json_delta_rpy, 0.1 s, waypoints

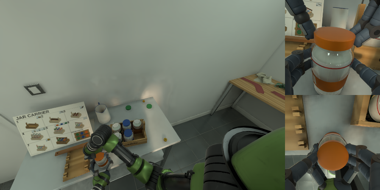R 425 139 121, 9 0 -100, 6 -100 0, 48, tips 0 -34 145, 12 31 147, -12 32 146. L 419 137 66, 98 0 -21, 0 -100 0, 63, tips 0 39 144, 12 -42 147, -12 -42 147. Base. Head -20 41. Camera 111 -27 808, 71 -26 -65, -34 -94 0

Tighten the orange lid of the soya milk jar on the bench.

{"right": {"position": {"x": 0.0, "y": -0.4, "z": 0.2}, "rotation": {"roll": 0.0, "pitch": 0.0, "yaw": 0.1}, "grip": 0.27, "thumb": {"thumb_x": 0.0, "thumb_y": 35.3, "thumb_z": -13.7}, "index": {"index_x": 0.0, "index_y": -26.5, "index_z": -8.5}, "middle": {"middle_x": 0.0, "middle_y": -27.0, "middle_z": -8.5}}, "left": {"position": {"x": 0.5, "y": -0.1, "z": 0.0}, "rotation": {"roll": -0.1, "pitch": 0.0, "yaw": -0.1}, "grip": 0.39, "thumb": {"thumb_x": 0.0, "thumb_y": -34.8, "thumb_z": -9.9}, "index": {"index_x": 0.0, "index_y": 31.8, "index_z": -7.2}, "middle": {"middle_x": 0.0, "middle_y": 30.9, "middle_z": -7.2}}, "base": {"forward": 0.4, "left": -0.8, "turn_left": 0.0}}
